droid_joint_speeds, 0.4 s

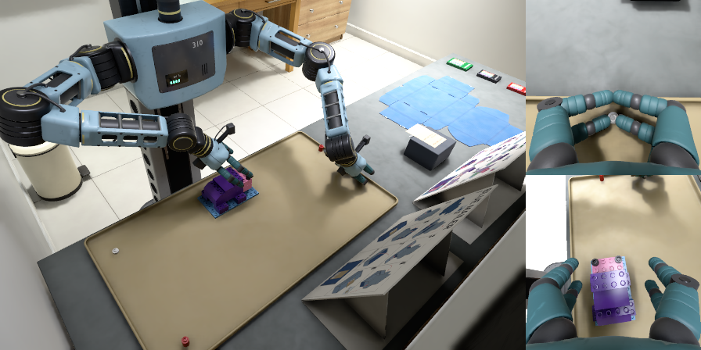R joints 105 54 -115 126 -78 37 -109, 398 -39 126, 9 62 -78, 99 -14 0, 93, tips 19 -54 131, 19 55 131, -19 55 132, -19 -55 131. L joints 82 29 -106 64 -119 94 41, 567 336 18, 0 63 -78, 100 0 0, 0, tips 19 6 108, 19 -7 108, -19 -11 109, -19 10 109. Torso joints 616. Base. Camera 987 -468 805, -53 48 -70, 64 77 4

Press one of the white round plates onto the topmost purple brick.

[0.17, 0.24, -0.12, 0.29, -1.23, 0.21, 1.93, 0.49, 0.000, 0.051, -0.040, 0.000, -0.040, -0.031, 0.000, -0.037, -0.025, 0.000, 0.040, -0.027, 0.00, 0.00, 0.00, -0.01, 0.00, 0.00, 0.00, 1.00, 0.000, 0.000, 0.000, 0.000, 0.000, 0.000, 0.000, 0.000, 0.000, 0.000, 0.000, 0.000, 0.000, 0.000, 0.000, 0.000]
